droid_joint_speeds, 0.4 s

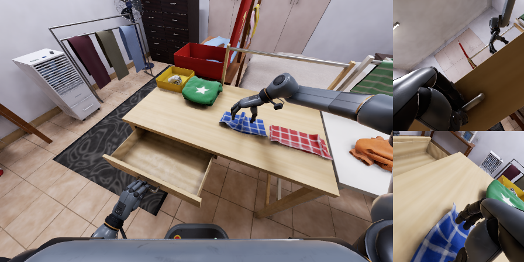R joints 74 70 -94 72 -37 52 105, 609 -232 833, -5 1 -100, 36 93 -1, 72, tips 16 2 124, 28 91 125, 6 92 125, -17 91 121. L joints -53 18 -11 108 -25 44 29, 315 217 702, 74 -36 -57, -52 23 -82, 4, tips 17 -34 122, 24 -54 123, 6 -54 123, -13 -54 121. Torso joints 560. Base. Head 0 50. Camera 128 0 1310, 64 0 -77, 0 -100 0

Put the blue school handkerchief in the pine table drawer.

[-0.15, -0.01, 0.03, -0.01, 0.06, -0.02, -0.18, 0.32, 0.001, 0.003, 0.000, -0.001, -0.002, 0.000, 0.000, -0.006, 0.000, 0.000, -0.002, 0.000, 0.00, 0.00, 0.00, 0.00, 0.00, 0.00, 0.00, 1.00, 0.000, 0.000, 0.000, 0.000, 0.000, 0.000, 0.000, 0.000, 0.000, 0.000, 0.000, 0.000, 0.000, 0.000, 0.000, 0.000, 0.00, 0.00]
